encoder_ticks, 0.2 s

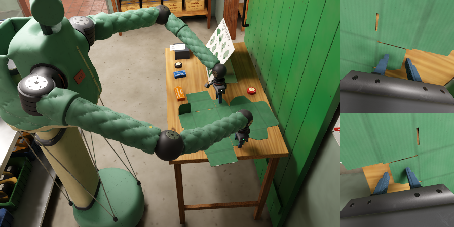R joints 74 13 -102 62 88 -66 32, 904 32 15, -3 10 -99, -30 95 10, 45. L joints 74 52 -104 88 83 -59 56, 796 376 15, 3 -10 -99, -30 95 -10, 45. Torso joints 854. Base. Camera 749 -1006 1263, -14 70 -70, 99 13 -7
2893,2199,889,2752,3053,1298,2410,45,2892,2643,868,3053,2994,1381,2681,45,854,0,0,2048

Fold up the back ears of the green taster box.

2890,2198,890,2748,3056,1299,2407,45,2889,2642,869,3050,2995,1386,2678,45,853,0,0,2048
